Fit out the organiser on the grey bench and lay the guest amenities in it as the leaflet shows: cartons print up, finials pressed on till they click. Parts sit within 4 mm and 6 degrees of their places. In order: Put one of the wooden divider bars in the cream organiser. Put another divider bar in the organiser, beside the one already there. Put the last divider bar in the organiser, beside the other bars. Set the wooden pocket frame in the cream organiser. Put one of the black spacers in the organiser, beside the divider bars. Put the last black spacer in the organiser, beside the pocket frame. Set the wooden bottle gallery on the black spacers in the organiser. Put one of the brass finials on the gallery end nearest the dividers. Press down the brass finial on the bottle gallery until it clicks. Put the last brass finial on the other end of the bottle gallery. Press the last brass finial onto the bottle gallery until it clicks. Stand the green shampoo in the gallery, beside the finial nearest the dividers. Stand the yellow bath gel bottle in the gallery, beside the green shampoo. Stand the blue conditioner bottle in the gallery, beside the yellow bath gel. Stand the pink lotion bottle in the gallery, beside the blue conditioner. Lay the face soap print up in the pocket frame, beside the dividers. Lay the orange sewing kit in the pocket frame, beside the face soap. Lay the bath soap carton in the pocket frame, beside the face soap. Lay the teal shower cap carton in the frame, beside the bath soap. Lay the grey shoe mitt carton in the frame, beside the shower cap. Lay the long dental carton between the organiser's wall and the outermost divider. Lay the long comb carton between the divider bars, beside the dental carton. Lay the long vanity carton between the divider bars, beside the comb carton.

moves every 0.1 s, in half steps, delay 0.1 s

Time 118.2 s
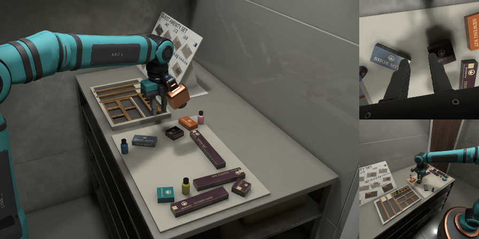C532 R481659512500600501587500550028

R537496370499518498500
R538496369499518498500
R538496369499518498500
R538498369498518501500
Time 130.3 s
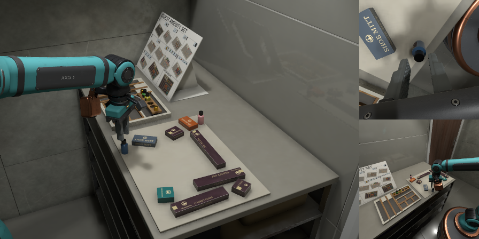C532 R452666487500600500467500406028

R499530498500498500500
R499522498
R497512499
hold
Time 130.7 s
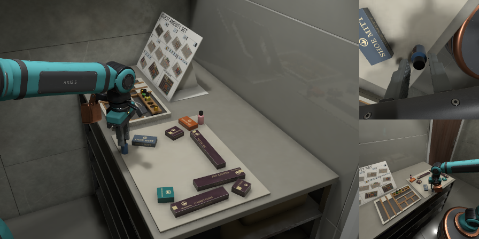C532 R453671487500600500468500405028

R499500498502500499492
R499498498
R499498498500500500492
hold
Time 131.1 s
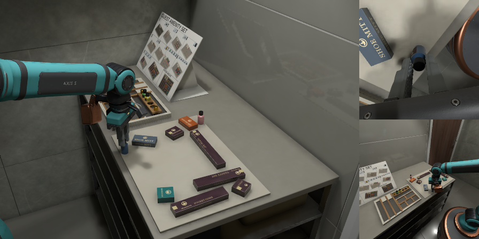C532 R453671487500600500468500405016

R499498498500500500493
hold
R497494499500500500493
R498482501
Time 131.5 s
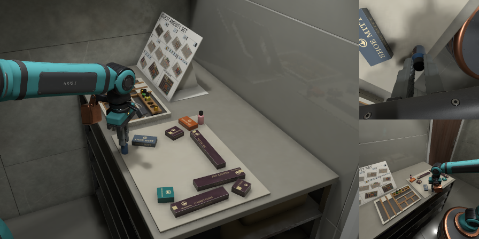C532 R453671487500600500468500405015

R500466504500506500500
R504448518500526500500
R508440538500550500500
R513446560500576500500
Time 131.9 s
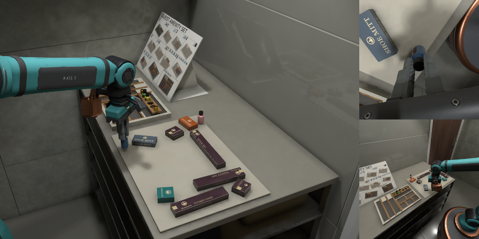C532 R453665489500600500459500409015

R514460572502592499500
R516472580502600499500
R516480580502604499500
R518486580502604499500
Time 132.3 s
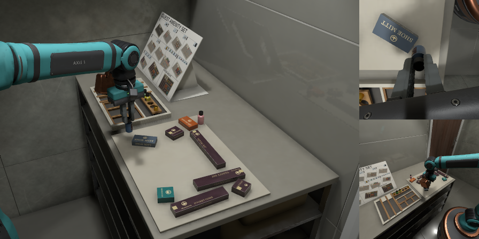C532 R456658503500600500416500446015

R518492580502604499500
R516494580502604499500
R516496580502604499500
R516496580502604499500
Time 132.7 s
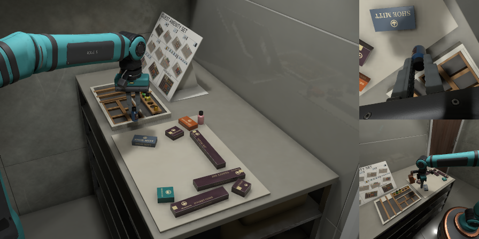C532 R459657516500600500400500501015

R518498580502604499500
R518498580502604499500
R518498580502604499500
R517500578500604500500
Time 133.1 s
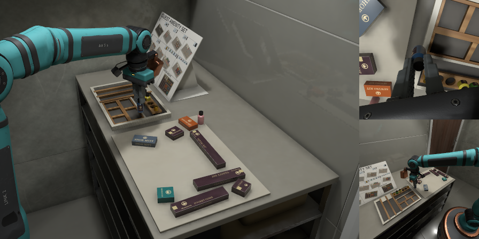C532 R463657533500600500427500569015

R517500578500604500500
R518504580500604500500
R515504579502604499500
R516510576502600499500
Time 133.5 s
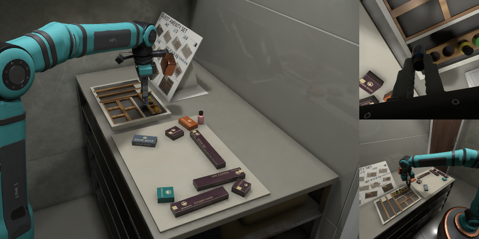C532 R466658548500600500485500599015

R514514570502592499500
R512520552500570500500
R506520533500546500500
R502512514500522500500
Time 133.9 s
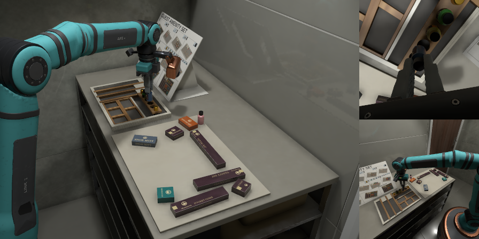C532 R469661560500600500537500593015

hold
hold
hold
R499502498
R499508498
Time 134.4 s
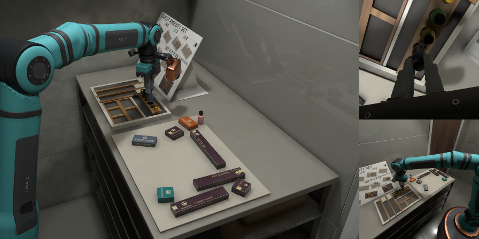C532 R469662561500600500543500590015

R500510500
R499510498
R499508498
R498508496
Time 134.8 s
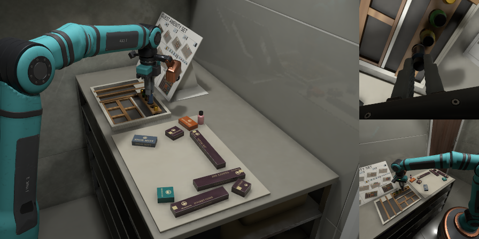C532 R469665561500600500543500590015

R499512498
R499516498
R499520498
R499520498
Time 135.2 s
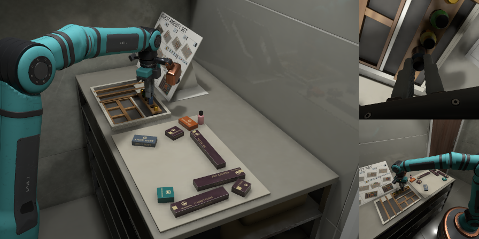C532 R469667561500600500543500590015

R499514498
hold
hold
hold
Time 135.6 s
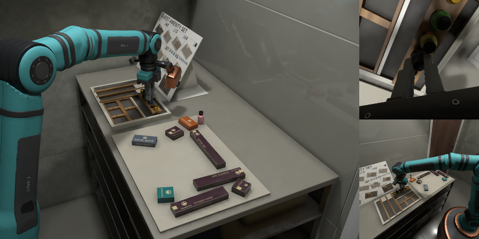C532 R469670561500600500543500590015

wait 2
R497498497500500500510
R497498497500500500505
hold
R499496498
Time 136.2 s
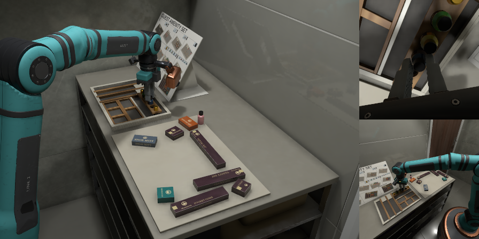C532 R469671561500600500543500590020

R499488498
R499474498
R511458491502506499500
R531446480500514500500
R557448466500524500500
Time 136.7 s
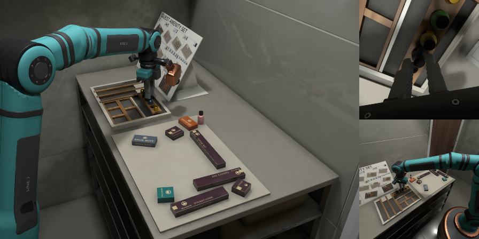C532 R469667561500600500543500590020

R576462455500534500500
R587480449500540500500
R592490446500542500500
R594496445500540500508
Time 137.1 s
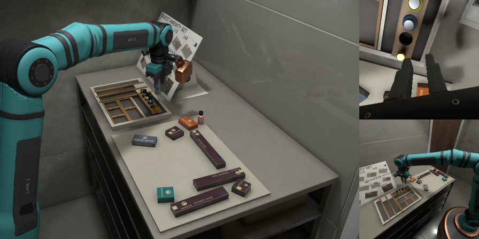C532 R480660555500600500557500582020

R594498445499540498500
R591498444499542498500
R591498444499542498500
R590500447500542500500
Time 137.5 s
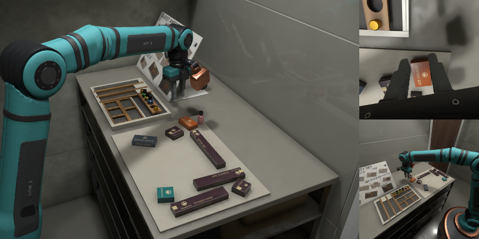C532 R497660546500600500576500565028

R590506447500540500500
R575516456499534498500
R552524468499522498500
R527520482499512498500
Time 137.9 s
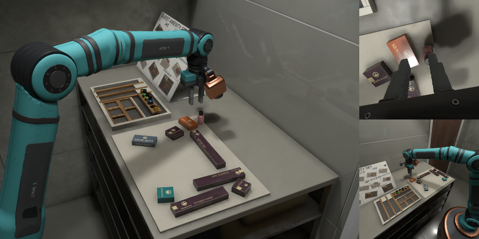C532 R515662535499600500592500540028

hold
hold
hold
R497508499500494500500
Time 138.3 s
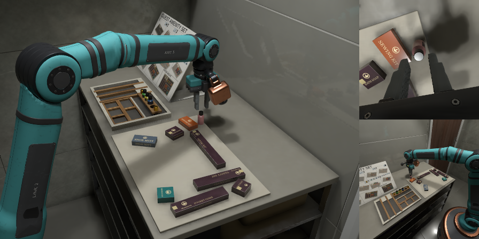C532 R519664533500600500594500535028

R497518499500490500500
R497530499500490500500
R499532498
R499524498
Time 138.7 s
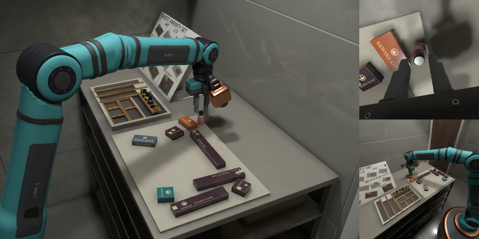C532 R519669533500600500592500540028

R499514498
hold
R499498498502500499492
hold
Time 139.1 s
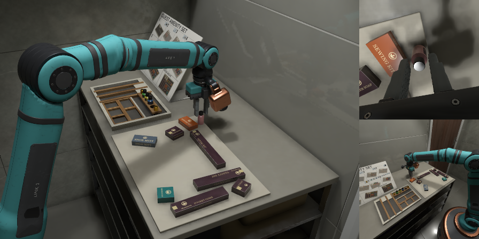C532 R519672533500600500592500540028

R498496496500500500492
hold
R499498498500500500493
hold
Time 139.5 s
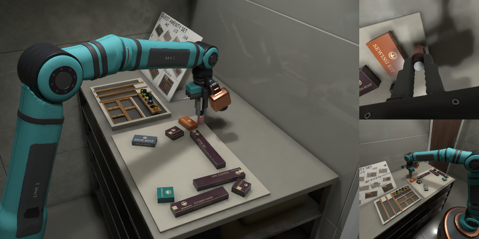C532 R519671533500600500592500540015

R499494498
R499480498
R497462499500498500500
R493438499500490500500
R486424502500478500500
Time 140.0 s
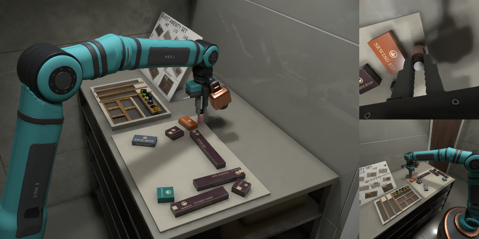C532 R519669533500600500592500540015

R472424510500450500500
R459438516500422500500
R450462520500402500500
R446480522500394500500
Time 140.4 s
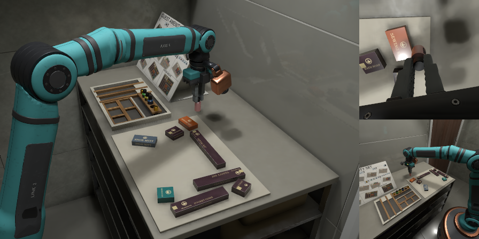C532 R515656535500600500577500564015

R442492523500392500500
R442496521501392502500
R442496521503392501500
R444496521503392501500
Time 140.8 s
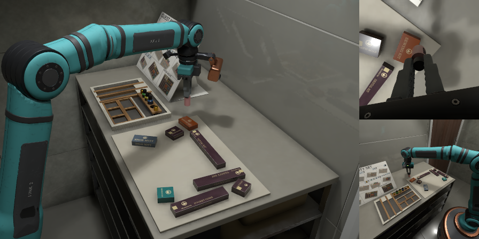C532 R506654539500600499528501596015

R444496522500392500500
R444498522500392500500
R444498522500392500500
R444496522501392502500
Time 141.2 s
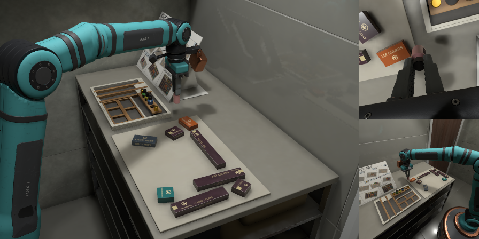C532 R494654544500600499452501588015

R442496523501392502500
R442496521501392502500
R444498521501392502500
R444502521500392500500
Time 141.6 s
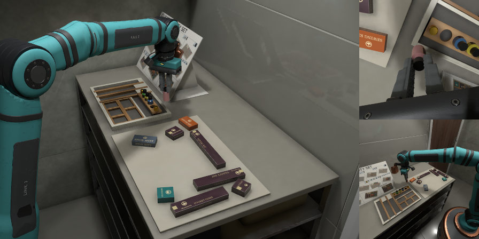C532 R484654549500600500407500537015

R446514522500396500500
R450526520500404500500
R466536513501434502500
R483538505501466502500
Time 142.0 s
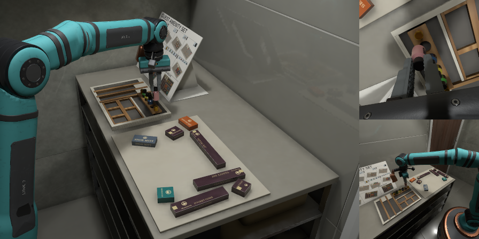C532 R475657553501600500404501472015

R496526500
hold
hold
hold
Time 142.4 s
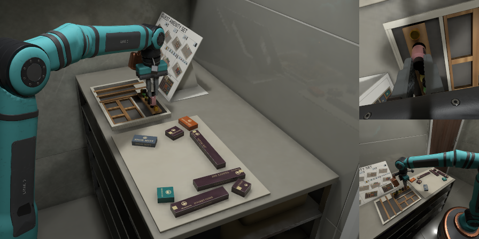C532 R473662554500600500409500458015

R497502499
R497506499
R499510498
R499508498
R498508496
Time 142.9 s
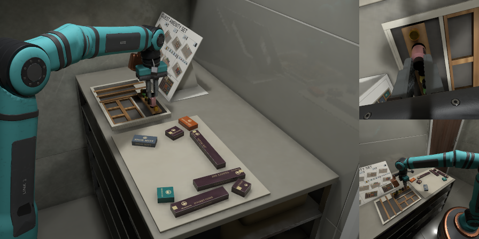C532 R472664554500600500409500458015

R498508496
R499512498
R499516498
R499520498
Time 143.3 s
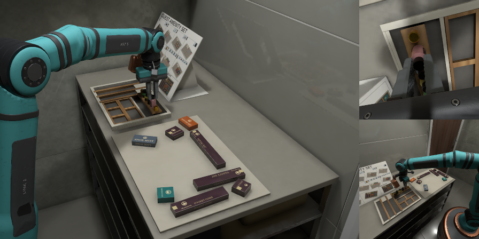C532 R472666554500600500409500458015

R498520496
R499514498
R499506498
hold
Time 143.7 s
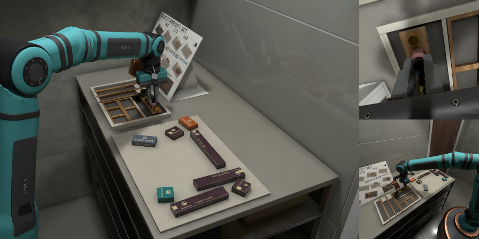C532 R472670554500600500409500458015

hold
R499498498500498500510
R499498498500498500505
hold
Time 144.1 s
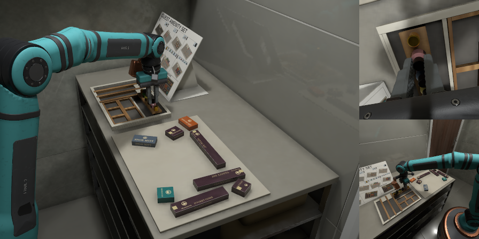C532 R472670554500600500409500458024

hold
R498492496
R498478496
R503462492500502500500
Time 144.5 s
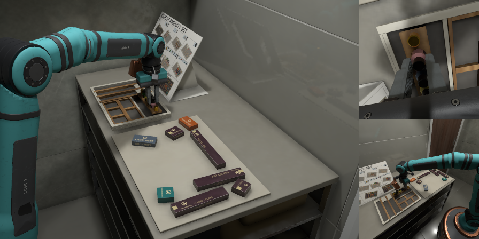C532 R472670554500600500409500458020

R518450470500508500500
R537448440500516500500
R555460408500524500500
R568476387500530500500
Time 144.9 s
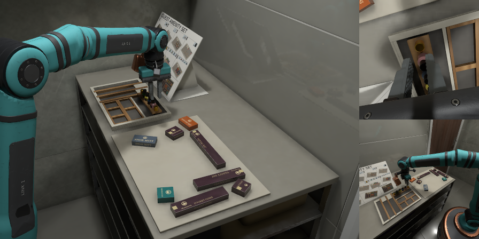C532 R477662548500600500407500464020

R576490375500534500500
R581496370499534498530
R582498368499534498500
R583498367499536498500
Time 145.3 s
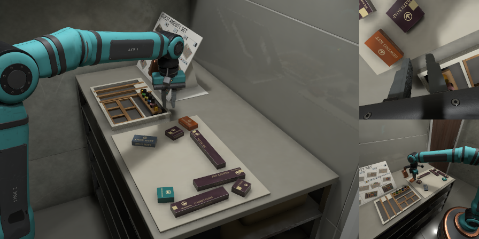C532 R489660528499600500402500481021

R583498367499536498500
R583498365499536498500
R583496365499534498500
R583496367499534498500
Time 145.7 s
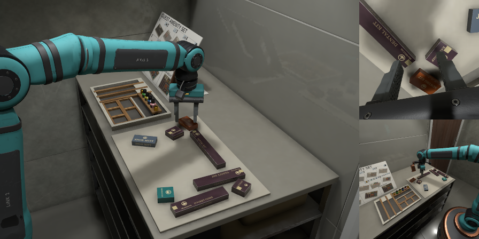C532 R506660501500600501400500506050

R583498367498534501500
R583500367498536501500
R583500367497536499500
R583498367497536499500
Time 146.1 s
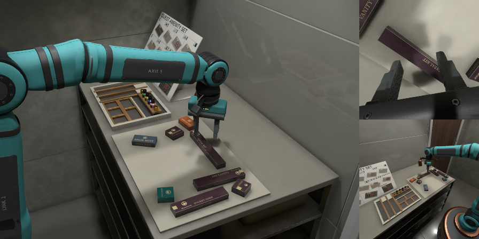C532 R521660478499600501404499528050

R583498367499534498500
R582504370499534498500
R575524377497532499500
R565544395497528499500
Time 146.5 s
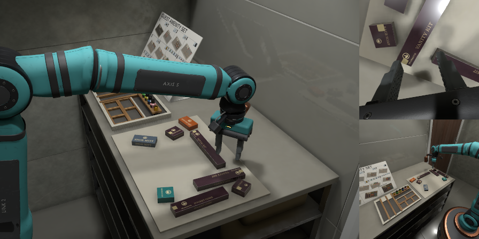C532 R536661454500600501412499548050

R545554428497518499500
R524550461
R507530486
R501512497499502498500
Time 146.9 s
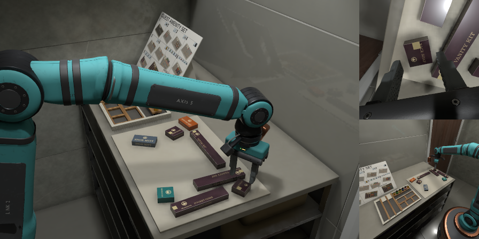C532 R544670442499600501418499557050

hold
hold
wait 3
R498500501
hold
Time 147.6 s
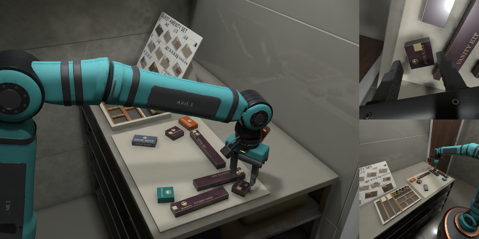C532 R544671442500600500419500558050

hold
hold
R498512501
R497526503
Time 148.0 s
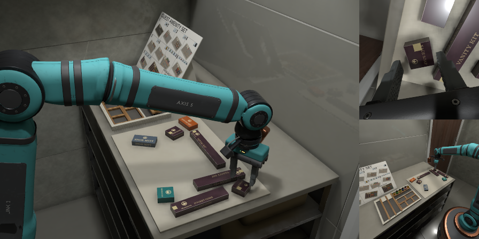C532 R544671442500600500418500558050

R499536503
R498534501
R497524499
R497512499500500500496
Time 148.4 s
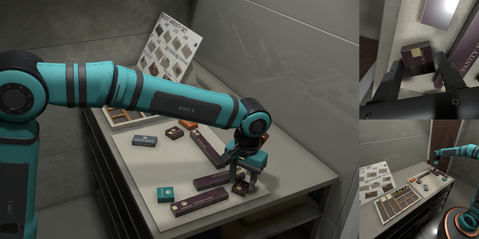C532 R544678442500600500418500558050

hold
R500498500500500500496
hold
R497498499500500500496
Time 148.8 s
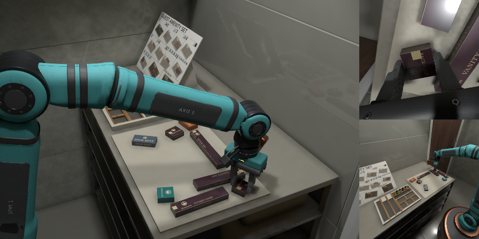C532 R544679442500600500418500558042

R497498499
R497496499
R498482501
R496462502500500500506
R492438506500504500500
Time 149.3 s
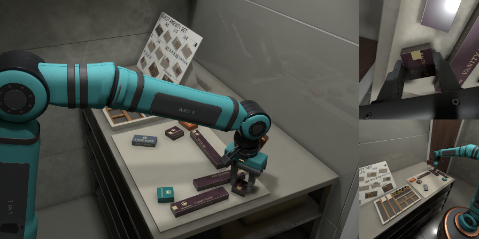C532 R544678442500600500418500558041

R481428517500510500500
R453442547500524500500
R424464580500538500500
R403484602500548500500
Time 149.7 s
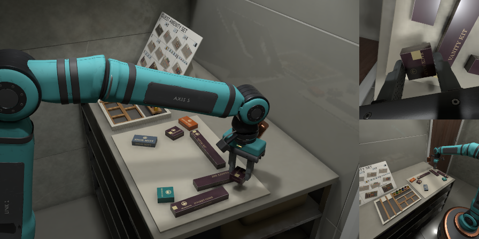C532 R541667446500600500423500563041

R395494610500552500500
R394496610502554499500
R392498611502554499500
R391498609503556501500
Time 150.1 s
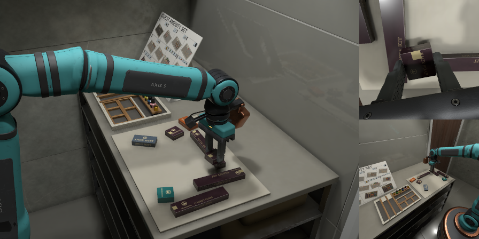C532 R523666465500600499446501584041

R392498611501556502500
R394498610501556502500
R394498610503554501500
R394498610503554501500
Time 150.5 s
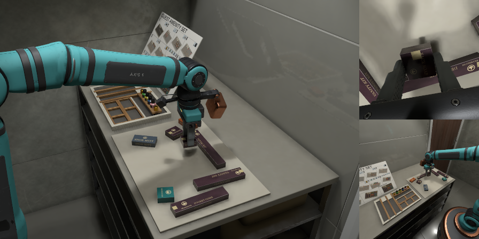C532 R503666485500600499479501598041

R391498609503554501500
R392498611501554502500
R392498611501556502500
R392498611501556502500
